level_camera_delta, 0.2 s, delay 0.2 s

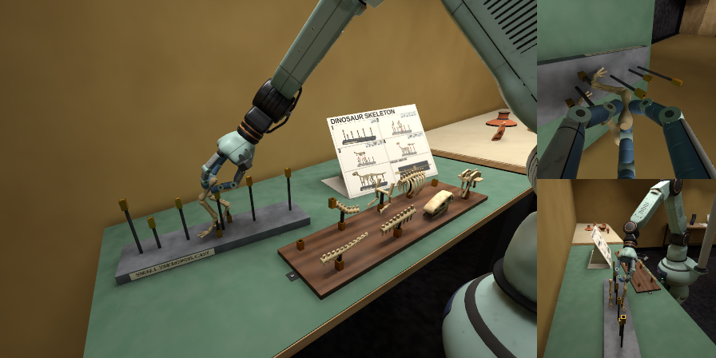R -166 233 547, -69 72 -7, -72 -66 22, 9, tips 0 -14 147, 11 6 146, -10 5 146. Base. Camera 408, -4 39 92, 100 9 0

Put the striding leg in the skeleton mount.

R497509503497500497491t500510495i490493493m509493494 B500500500
